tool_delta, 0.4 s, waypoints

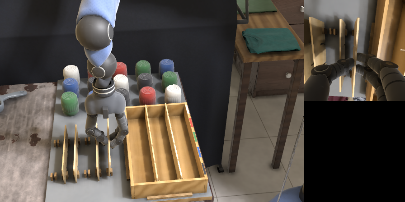R -134 882 953, -1 100 1, 99 1 11, 0, tips 0 -9 176, 15 11 177, -15 11 177. Camera 972, 0 61 79, 100 1 0

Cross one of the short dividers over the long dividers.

R493511434500500492501t500523488i500482492m500483492
